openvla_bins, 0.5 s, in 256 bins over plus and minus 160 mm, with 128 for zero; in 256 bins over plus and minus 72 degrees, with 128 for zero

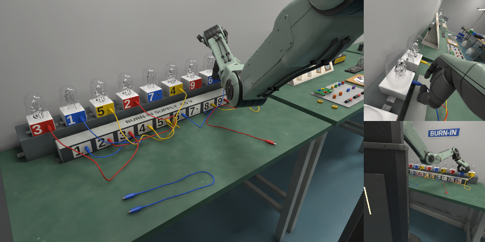R 182 -195 1183, -15 70 69, 86 -25 44, 11, tips 22 35 129, 23 79 131, 8 52 89, -13 48 79. Base. Camera 554, 0 -86 -51

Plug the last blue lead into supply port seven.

135 128 118 128 128 128 26 128 128 128 128 128 128 128 128 128 128 128 128 128 128 128
